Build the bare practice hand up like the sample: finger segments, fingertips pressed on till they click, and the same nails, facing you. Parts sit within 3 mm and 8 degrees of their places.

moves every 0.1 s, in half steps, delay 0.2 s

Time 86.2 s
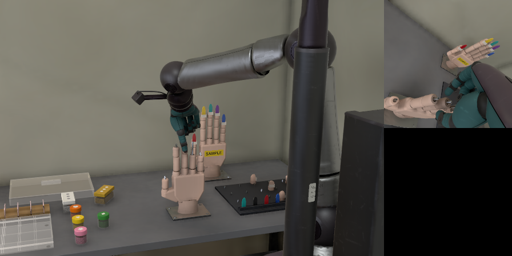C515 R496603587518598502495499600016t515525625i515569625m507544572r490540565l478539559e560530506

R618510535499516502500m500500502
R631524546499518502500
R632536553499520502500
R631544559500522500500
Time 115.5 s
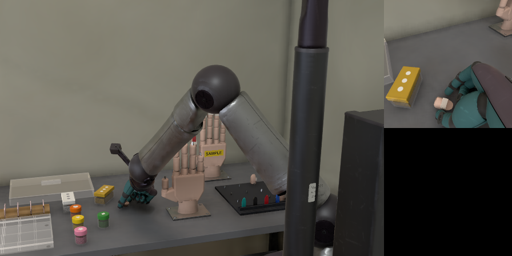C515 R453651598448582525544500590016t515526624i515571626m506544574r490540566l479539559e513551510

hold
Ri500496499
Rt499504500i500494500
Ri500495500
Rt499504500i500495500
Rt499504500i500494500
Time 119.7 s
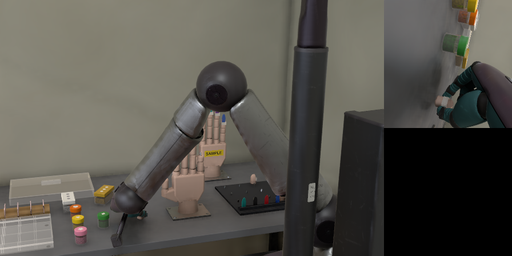C515 R465648574546556569416501555005t516532625i516560626m506544568r490541560l478540554e516547500

R503502499500500504500
R504504500499500506500
R504506500499500506500
hold
R503502499
hold
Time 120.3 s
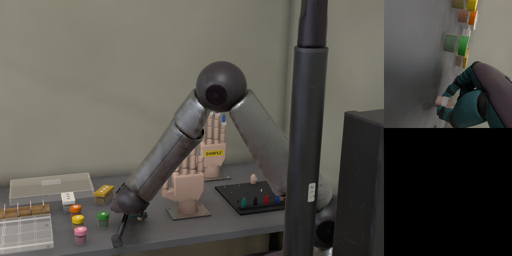C515 R466649574544557569416499555005t516532625i516560626m506544568r490541560l478540554e516547500

R503500499
hold
hold
Rt501503499i501497499
Rt500499500i500499500
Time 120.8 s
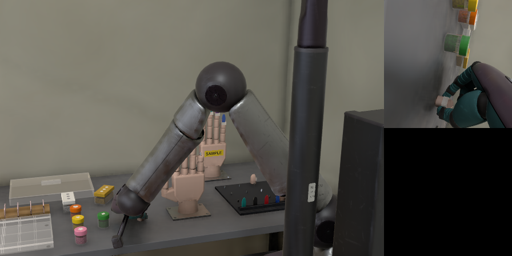C515 R466650574544558569416498555005t516532625i516560626m506544568r490541560l478540554e515547500

Rt500498500i500502500
Rt500496500i499504500
Rt500491500i499511499m500500502r500500501l500500501
Rt499493500i499509499r500499503l500500502
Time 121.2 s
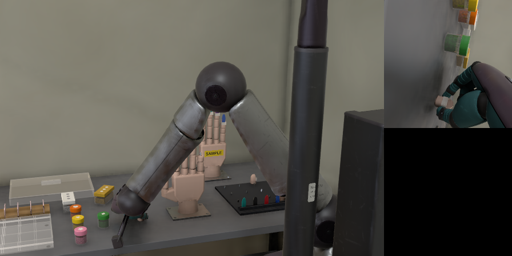C515 R466650574544558569416498555007t516530625i516561627m506544568r490541560l478540554e515547500

Rt500497499i500505499m500500502r500498503
Rm500500502r500499503l500500502
R503496499t500501500i500499500m500500502
R503494499i500499500m500500502r500500502l500500502
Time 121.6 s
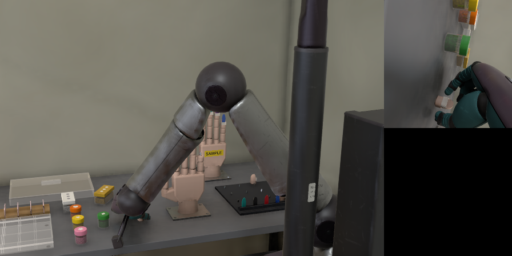C515 R466650574544558569416498555017t515525624i515570625m506544571r490540564l478540557e515547500

R503484499499504502500m500500502r500500502
R502470501498508504500t500501500m500500502
R501462503495524511500m500500502
R500466504494542519500l501499501
R499474506491560525500
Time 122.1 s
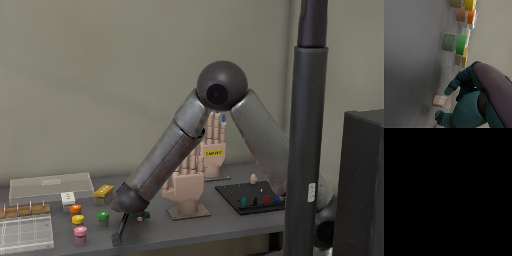C515 R466647574545558568418498557017t515525625i515569626m506544573r490540566l478540558e517546500

R499480506490568528500
R499484506487572529500
R499484506489574530500
R501484507487574529500
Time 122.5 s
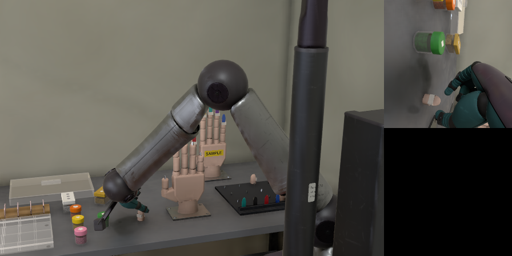C515 R466643574555568549440491579016t515525625i515569625m506544574r490540566l479539559e515548503

R503484508489574530500
R505484509488574532500
R505484509488574532500
R507484510487574529500
